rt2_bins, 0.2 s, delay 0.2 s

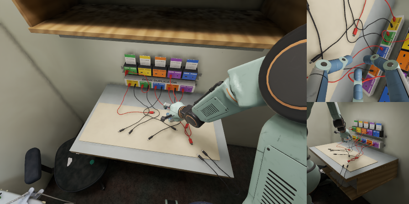R 474 194 984, 56 40 -72, 80 -6 59, 26, tips 0 -21 147, 19 11 147, -18 10 146. Base. Head 8 50. Camera 46 221 1555, 64 9 -77, 14 -99 0

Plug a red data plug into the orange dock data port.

0 125 123 124 106 127 148 208 128 128 128 128 128 128 128 128 128 128 128 128 128 128
